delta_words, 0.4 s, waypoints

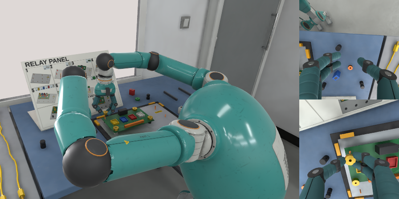R -157 555 927, -1 100 -1, 89 1 47, 13, tips 0 -15 144, 12 15 146, -12 14 146. L -194 507 630, 0 100 1, -81 0 -58, 37, tips 0 27 145, 12 -26 147, -12 -26 147. Base. Camera 623, 4 46 89, 100 -8 0

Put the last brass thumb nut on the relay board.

R left 3 down 6 away 6 tipaway 0 close 13t500520491i500483493m500484493 L right 0 open 1t500500500i500499500m500500500 B500500500
